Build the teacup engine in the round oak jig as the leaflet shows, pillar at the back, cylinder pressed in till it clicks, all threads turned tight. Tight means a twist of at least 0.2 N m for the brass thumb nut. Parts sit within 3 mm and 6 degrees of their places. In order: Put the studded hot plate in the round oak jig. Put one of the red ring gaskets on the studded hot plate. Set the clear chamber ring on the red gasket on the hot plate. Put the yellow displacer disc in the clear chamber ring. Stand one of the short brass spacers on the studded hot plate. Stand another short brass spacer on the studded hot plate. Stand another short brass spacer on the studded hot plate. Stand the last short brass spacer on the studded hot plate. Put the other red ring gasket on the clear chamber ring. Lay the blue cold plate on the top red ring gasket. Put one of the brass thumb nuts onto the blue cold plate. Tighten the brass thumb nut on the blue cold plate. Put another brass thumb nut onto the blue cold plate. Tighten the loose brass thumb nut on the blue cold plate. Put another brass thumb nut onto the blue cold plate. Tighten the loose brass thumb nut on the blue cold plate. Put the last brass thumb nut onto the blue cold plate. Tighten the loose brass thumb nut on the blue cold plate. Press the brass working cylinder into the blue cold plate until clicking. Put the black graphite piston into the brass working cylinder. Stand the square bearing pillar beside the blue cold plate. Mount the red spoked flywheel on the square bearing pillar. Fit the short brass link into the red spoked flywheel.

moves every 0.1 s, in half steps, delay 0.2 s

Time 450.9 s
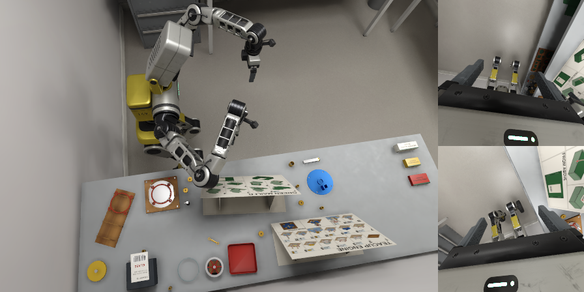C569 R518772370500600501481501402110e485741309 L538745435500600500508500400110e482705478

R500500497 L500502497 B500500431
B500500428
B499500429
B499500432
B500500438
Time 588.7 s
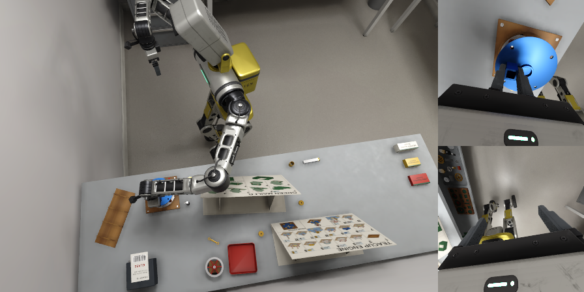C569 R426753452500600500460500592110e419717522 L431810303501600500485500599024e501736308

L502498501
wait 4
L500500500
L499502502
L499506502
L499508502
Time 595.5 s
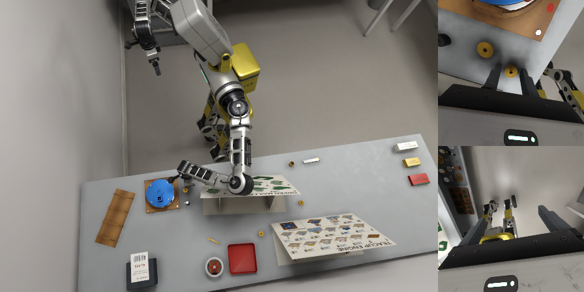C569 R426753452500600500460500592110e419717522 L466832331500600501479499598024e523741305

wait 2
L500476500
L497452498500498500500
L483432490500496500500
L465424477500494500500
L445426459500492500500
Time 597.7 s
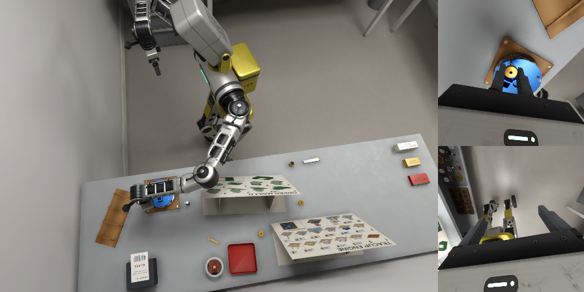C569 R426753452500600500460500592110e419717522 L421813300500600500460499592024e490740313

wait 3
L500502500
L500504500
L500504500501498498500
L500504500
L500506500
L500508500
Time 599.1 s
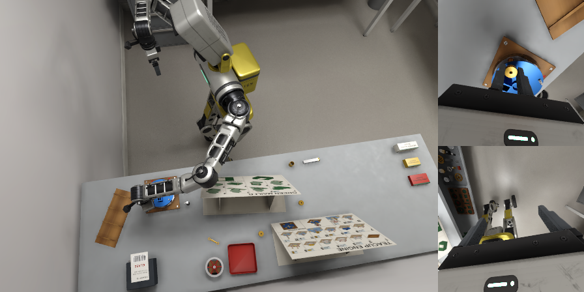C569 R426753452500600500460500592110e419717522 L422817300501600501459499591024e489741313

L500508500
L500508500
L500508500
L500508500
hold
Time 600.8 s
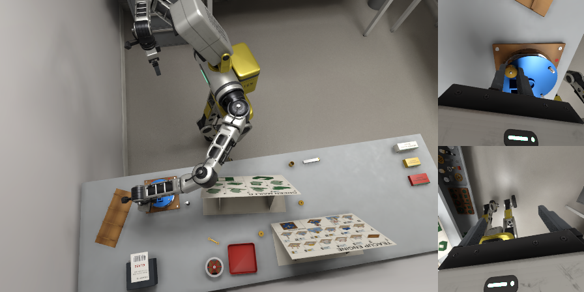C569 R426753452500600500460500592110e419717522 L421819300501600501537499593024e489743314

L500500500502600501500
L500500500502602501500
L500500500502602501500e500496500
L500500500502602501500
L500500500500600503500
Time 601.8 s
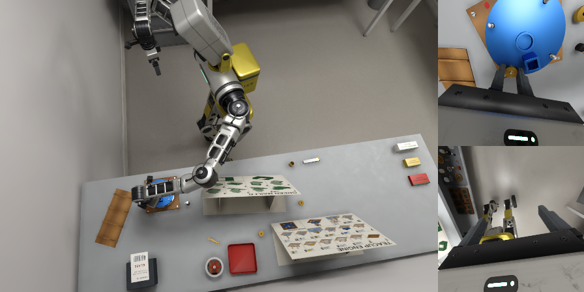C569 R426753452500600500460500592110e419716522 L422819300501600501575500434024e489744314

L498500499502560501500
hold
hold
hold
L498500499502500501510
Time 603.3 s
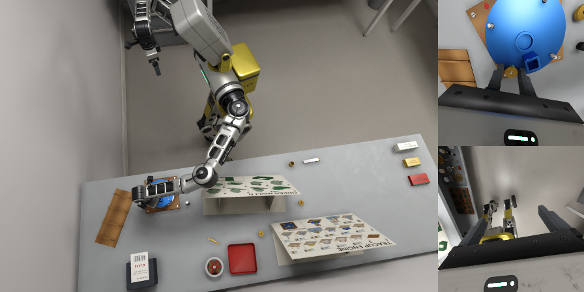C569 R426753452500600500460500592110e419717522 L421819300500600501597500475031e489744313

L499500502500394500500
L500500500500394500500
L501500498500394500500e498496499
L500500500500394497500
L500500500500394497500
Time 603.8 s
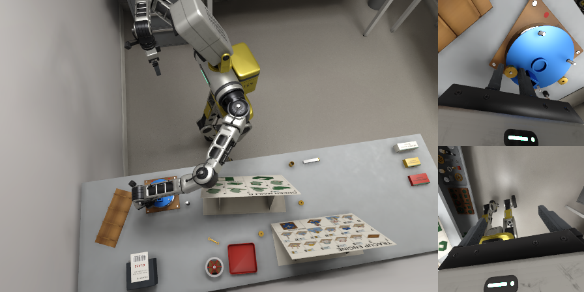C569 R426753452500600500460500592110e419717522 L422819300500600501573499569031e489743313

L500500500500394500500
L500500500500394500500e503492500
L500500500500394500500
L500498500498396499500
L502502501500396497500
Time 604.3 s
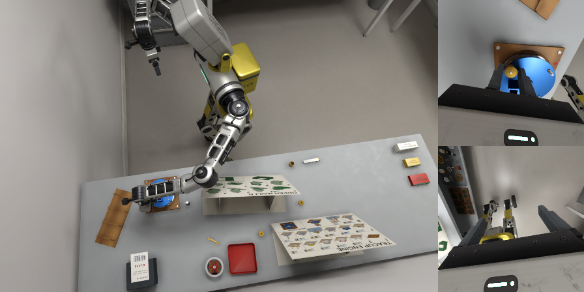C569 R426753452500600500460500592110e419716522 L421819300500600501471499596031e489743313

L500500500501394498500e494496501
L500500500500394500500
L500498500500394500500
L501500498500394500500
L501500498498394499500e500496500
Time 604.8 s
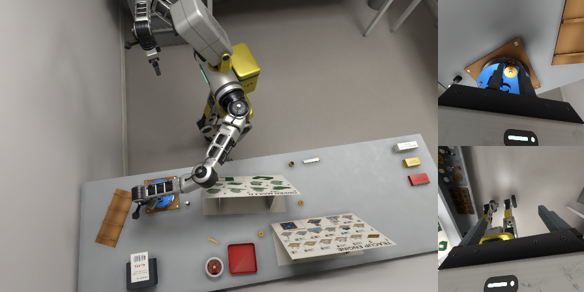C569 R426753452500600500460500592110e419717522 L421819300500600501407500537031e489742313

L500500500500394497500
L497500500500394500500
L500502500500394500500e503496500
L500500500500394500500
L499498502500418500500
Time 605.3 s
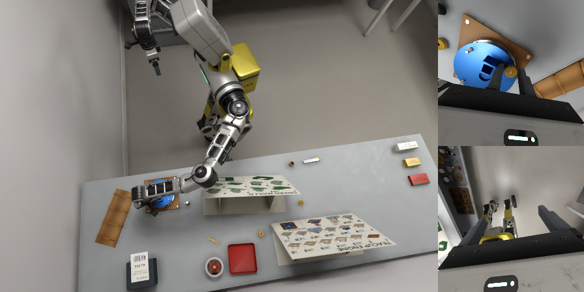C569 R426753452500600500460500592110e419717522 L422819300500600501419501441031e489742313

L500500500500462500500
hold
L500500500
L500500500500500500485
L500500500
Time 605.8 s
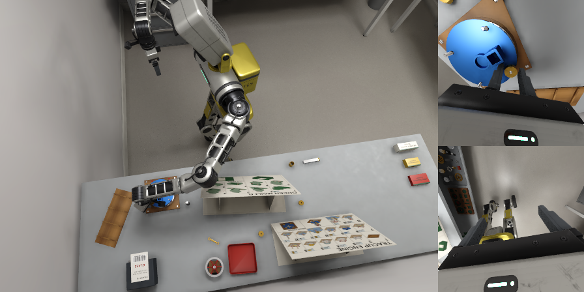C569 R426753452500600500460500592110e419717522 L421819300500600501446501416031e489742313

hold
hold
L500500500500524500500
L500500500500566500490
L500500500500596500500e494498501
L500500500500604500500
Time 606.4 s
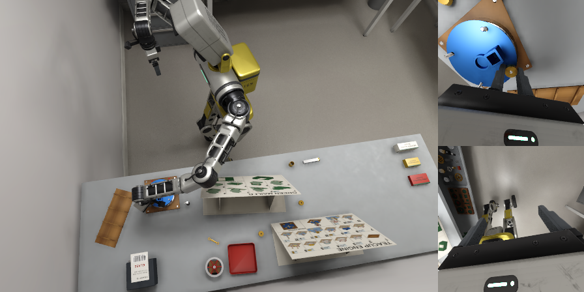C569 R426753452500600500460500592110e419717522 L421819300500600501428501430024e489742313

L500500500500606500500
L500500500502606501500
L500500500502606501500e497498500
L500500500502606501500
L500500500500606503500
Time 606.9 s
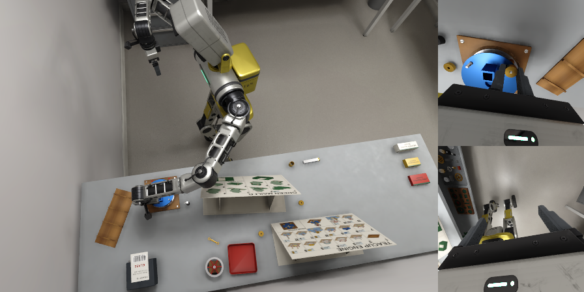C569 R426753452500600500460500592110e419717522 L422819300501600501401500513024e489742314

L500500500500606503500
L500500500502606501500
L500500500502606501500e500498500
L500500500502606501500
L500500500502606501500
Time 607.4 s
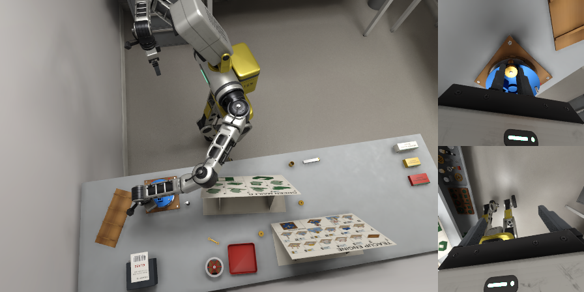C569 R426753452500600500460500592110e419717522 L422819300501600501458500591024e489743314

L500500500502606501500
L500500500503606502500e498498499
L499500502503606502500
L500500500502606501500
L500500500502606501500
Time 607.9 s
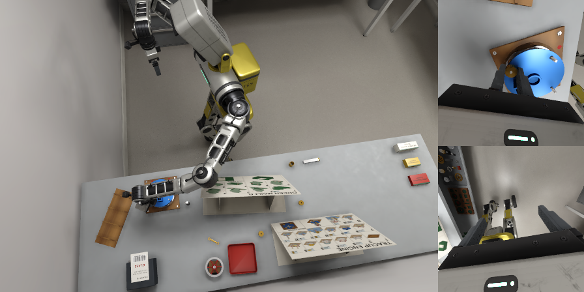C569 R426753452500600500460500592110e419717522 L422819300500600501554499584024e489743313

L500498500502606501500
L500498500500606500500e497496500
L499498502500606500500
L499498502502606501500
L500498500502606501500
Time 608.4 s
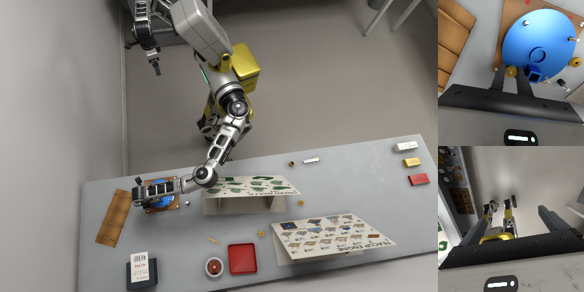C569 R426753452500600500460500592110e419717522 L422819300501600501599500489024e489744313

L500498500502606501500e497496500
L500498500500606503500
L500498500500582503500
L500498500502538501500
L500498500502510501500
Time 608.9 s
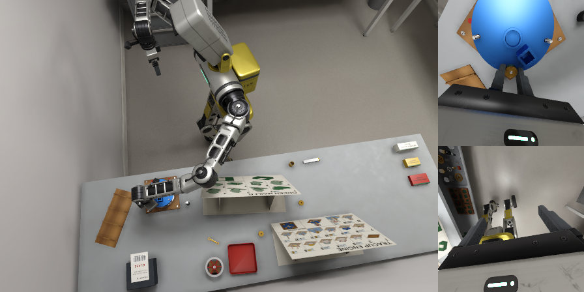C569 R426753452500600500460500592110e419717522 L421819300501600500551500414024e489744314

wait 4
L500496500
hold
hold
L500496500500500500510
L500496500500500500507
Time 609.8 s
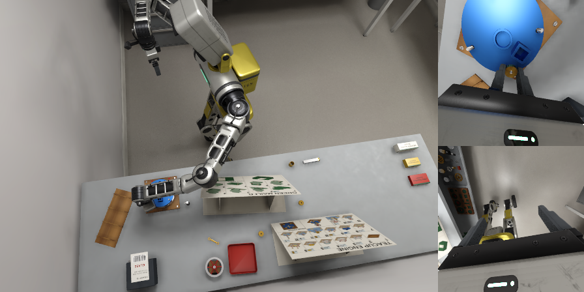C569 R426753452500600500460500592110e419717522 L422819300501600501547500412024e489744313

hold
hold
L502502501500476500500
L502502501500432500500
L500500500500404500500e503496500
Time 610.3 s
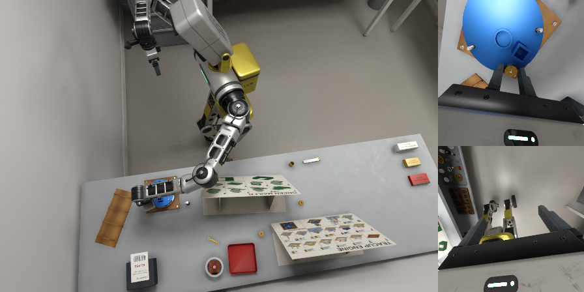C569 R426753452500600500460500592110e419717522 L422818300500600501553500415031e489744313

L500500500501396498500
L500500500501394498500
L500500500498394499500e500496500
L500500500498394499500
L499500502500394500500
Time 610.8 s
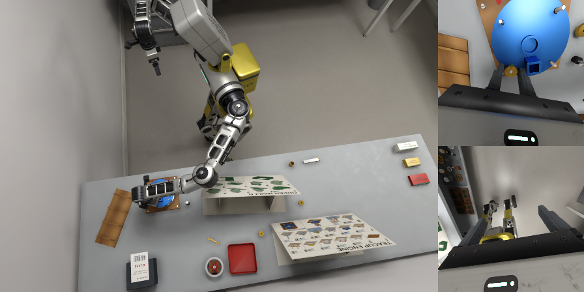C569 R426753452500600500460500592110e419717522 L422819300501600501600500495031e489744313

L500500500501394498500e499496502
L501500498501394498500
L500500500498394499500
L500502500498394499500
L500500500500394500500e498494499
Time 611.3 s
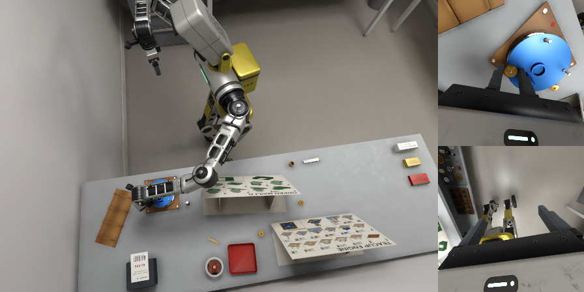C569 R426753452500600500460500592110e419716522 L422819300500600501549499587031e489743313

L500498500501394498500
L500498500500396497500
L500500500498396499500
L500502500500394500500
L500500500500394500500e503494500
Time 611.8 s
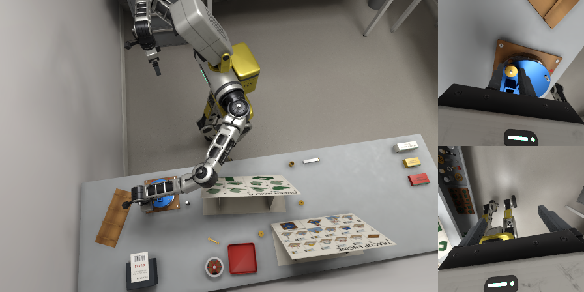C569 R426753452500600500460500592110e419717522 L422818300501600501462500593031e489743313

L501500498498394499500
L500498500500394500500
L500500500501394498500e499496502
L500500500501394498500
L499500502498394499500
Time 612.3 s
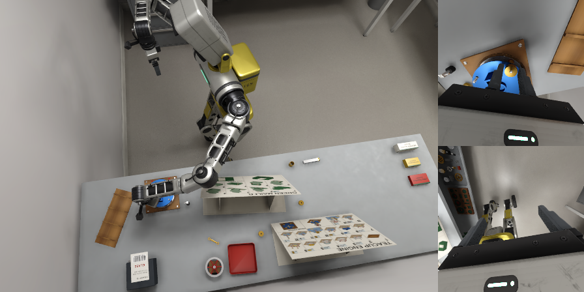C569 R426753452500600500460500592110e419717522 L422818300501600501400501507031e489742313

L502500501498394499500
L500500500500394500500e503494500
L500500500500394500500
L498500499500418500500
L500500500500462500500
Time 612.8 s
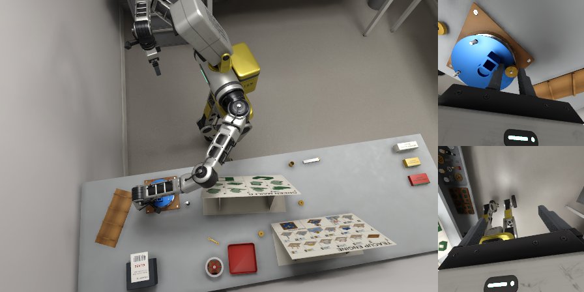C569 R426753452500600500460500592110e419717522 L422818300500600501439501421031e489742313

hold
L500500500500500500500
L500500500500500500485
hold
hold
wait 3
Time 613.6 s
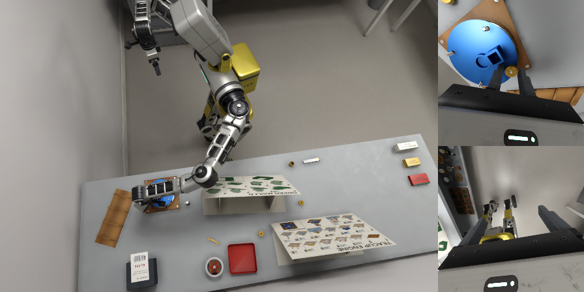C569 R426753452500600500460500592110e419717522 L422818300500600501446501416031e489742313

hold
hold
L500500500500524500500
L500500500500566500500
L500500500500596500500e494498501
L500500500500604500500
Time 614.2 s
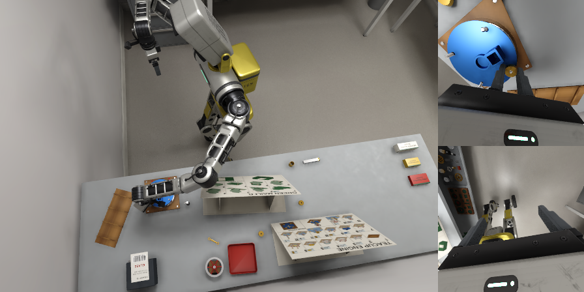C569 R426753452500600500460500592110e419717522 L422818300500600501428501430024e489742313

L500500500502606501500
L500500500502606501500
L500500500502606501500e502496501
L500500500500606503500
L500500500500606503500
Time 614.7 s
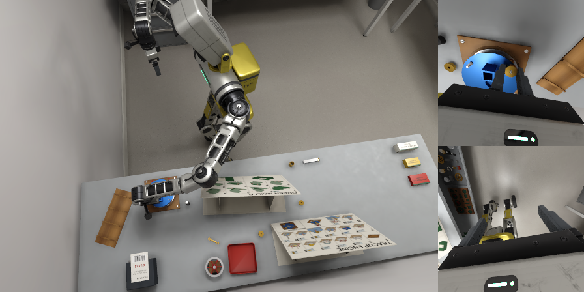C569 R426753452500600500460500592110e419717522 L422818300501600501403501523024e489742314

L500500500502606501500
L500500500502606501500
L500500500500606503490e504498498
L500500500502606501500
L500500500502606501500
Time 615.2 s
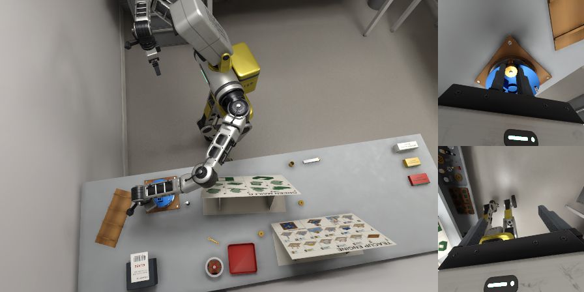C569 R426753452500600500460500592110e419716522 L422819300501600501458500591024e489743313

L500500500502606501500
L500500500502606501500e503496500
L501500498502606501500
L501500498502606501500
L500500500502606501500
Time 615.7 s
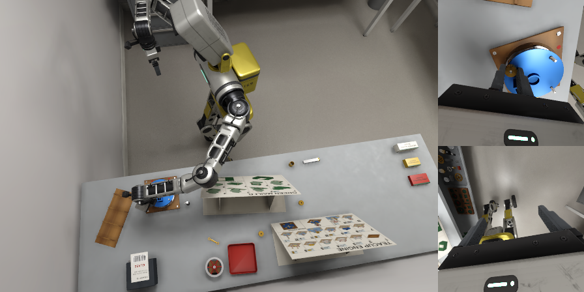C569 R426753452500600500460500592110e419717522 L422819300500600500554500584024e489743313

L500500500500606500500e497498500
L500500500500606500500
L500500500500606500500
L500498500502606501500
L500498500502606501500e500496500
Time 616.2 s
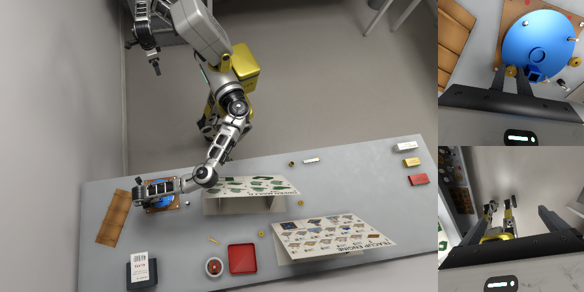C569 R426753452500600500460500592110e419717522 L422819300500600501599500489023e489744313

L500498500500606500500
L500498500500606500500
L500498500502582501500
L500498500502538501500
hold
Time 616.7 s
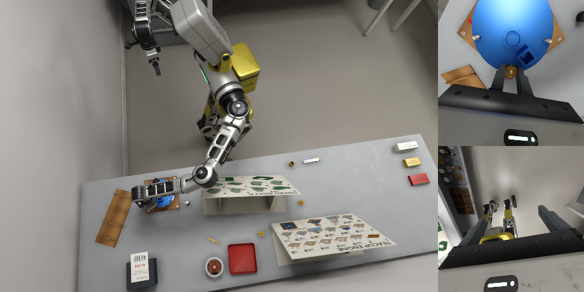C569 R426753452500600500460500592110e419717522 L422819300501600501555500416023e489744314

hold
L500498500502500501510
L500498500502500501508
hold
L500502500500500500500
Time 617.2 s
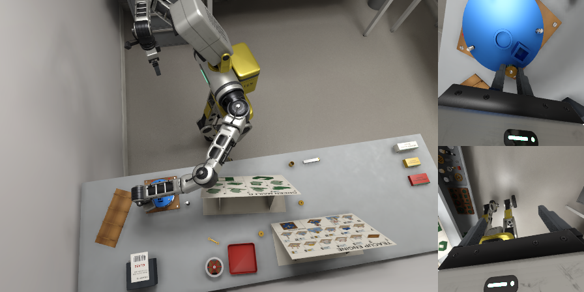C569 R426753452500600500460500592110e419717522 L422818300501600501547500412033e489744313

L500502500500494500500
L502502501500456500500
L502500501500416500500e501494498
L500500500498398499500
L497498500498394499500
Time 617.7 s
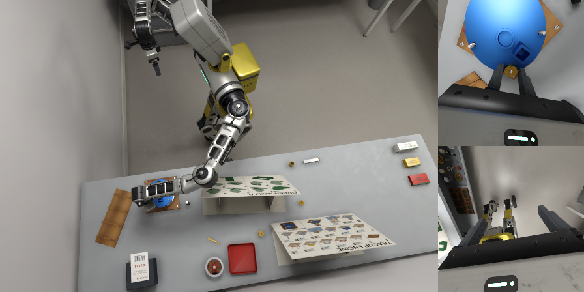C569 R426753452500600500460500592110e419717522 L422819300500600501566501425031e490744313

L499500502500394500500
L500500500500394500500e498498499
L501500498501394498500
L500500500501394498500
L500500500498394499500e497494500
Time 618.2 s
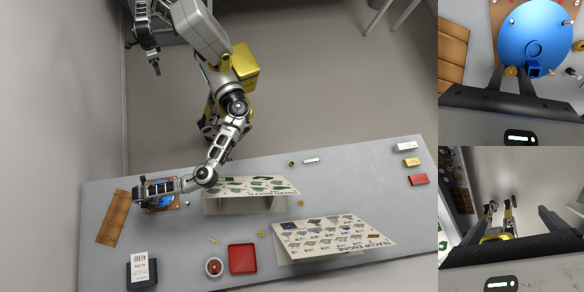C569 R426753452500600500460500592110e419717522 L422818300500600501597500525031e489744313

L500500500498394499500
L499498502500396500500
L500502500501394498500
L501500498501394498500e497496500
L500500500498394499500
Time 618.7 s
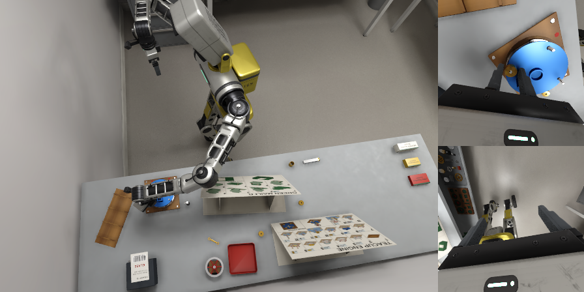C569 R426753452500600500460500592110e419717522 L422818300500600501531499595031e489744313

L500498500498394499500
L502500501501394498500
L501500498500394500500e498494499
L500502500498396499500
L499500502500396500500
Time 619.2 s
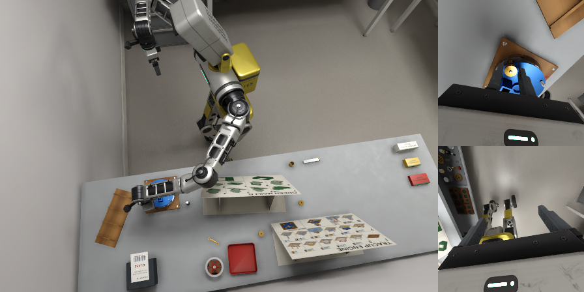C569 R426753452500600500460500592110e419717522 L422818300500600501444499583031e489743313

L500500500500394500500
L501500498501394498500e497494500
L500500500501394498500
L497498500498394499500
L500500500498394499500
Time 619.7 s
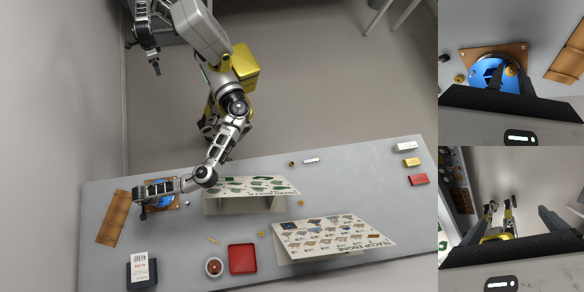C569 R426753452500600500460500592110e419717522 L422818300500600501401500488031e489742313

L502500501500394500500
L502500501500402500500e498492499
L500500500500440500500
L498500499500478500500
hold
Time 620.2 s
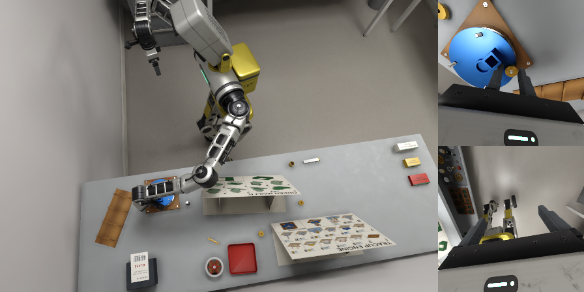C569 R426753452500600500460500592110e419717522 L422818300500600501445501417031e489741313

L500500500500502500485
hold
hold
hold
L500500500500506500500
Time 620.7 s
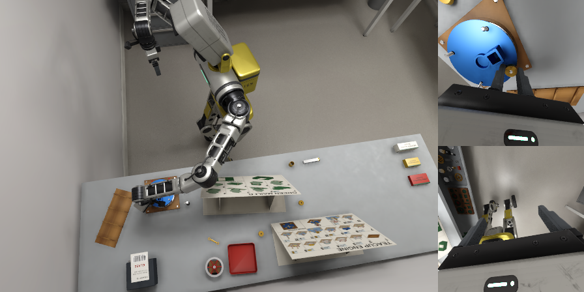C569 R426753452500600500460500592110e419717522 L422819300500600501446501416024e489741313

L500500500500544500490
L500500500500584500500
L500500500500602500500
L500500500502606501500
L500500500502606501500e500500500
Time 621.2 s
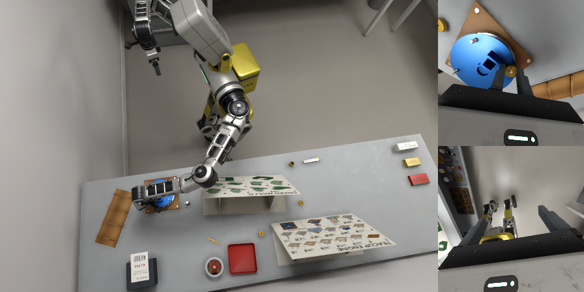C569 R426753452500600500460500592110e419717522 L422819300501600501407501464024e489742314

L500500500500606503500
L500500500500606503500
L500500500500606503500e501498498
L500500500502606501500
L500500500502606501500
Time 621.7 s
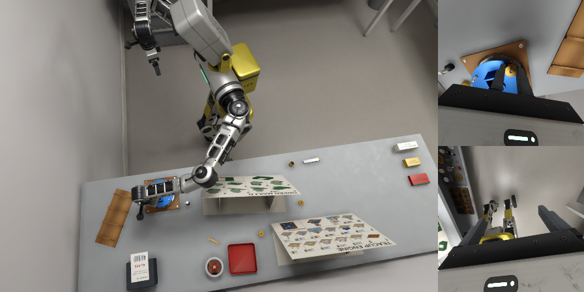C569 R426753452500600500460500592110e419717522 L422819300501600501414500551024e489742313

L500500500502606501500
L500498500502606501500e503496500
L500498500502606501500
L500498500502606501500
L500498500503606502500
